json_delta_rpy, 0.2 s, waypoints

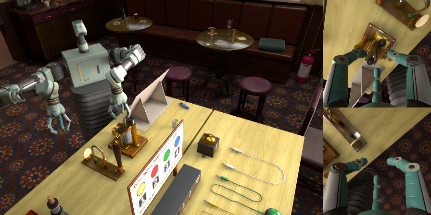R 465 -301 209, 33 -6 -94, -62 -77 -16, 53, tips 0 -34 146, 30 17 147, -30 17 146. L 585 15 259, 4 -1 -100, 0 -100 1, 55, tips 0 35 147, 31 -18 146, -30 -18 146. Base. Camera 1636 -291 1085, -71 38 -59, 49 87 -3

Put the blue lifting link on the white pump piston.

{"right": {"position": {"x": 0.1, "y": 0.5, "z": 0.1}, "rotation": {"roll": -0.1, "pitch": 0.1, "yaw": 0.0}, "grip": 0.38, "thumb": {"thumb_x": 0.0, "thumb_y": 0.0, "thumb_z": -0.1}, "index": {"index_x": 0.0, "index_y": -0.1, "index_z": 0.1}, "middle": {"middle_x": 0.0, "middle_y": 0.1, "middle_z": -0.1}}, "left": {"position": {"x": -23.1, "y": 69.6, "z": 39.0}, "rotation": {"roll": -0.1, "pitch": -6.5, "yaw": 0.5}, "index": {"index_x": 0.6, "index_y": -0.4, "index_z": -0.1}, "middle": {"middle_x": 0.3, "middle_y": -0.2, "middle_z": -0.6}}, "base": {"forward": 0.1, "left": 0.0, "turn_left": 0.0}}
